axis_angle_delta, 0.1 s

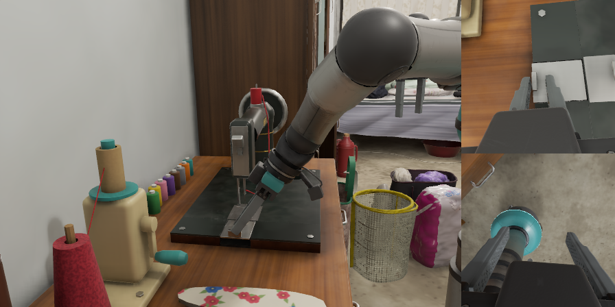R 310 -130 201, 0 0 -100, 0 -100 0, 80. L 267 483 47, 39 42 -82, 72 -69 -2, 20. Camera -337 868 396, 82 -51 -27, -54 -84 -4

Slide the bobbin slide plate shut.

right position: 0.0 0.0 0.0
left position: -1.0 -0.1 2.1; rotation: -0.91 0.37 -0.17 0.6; gripper: 3.6
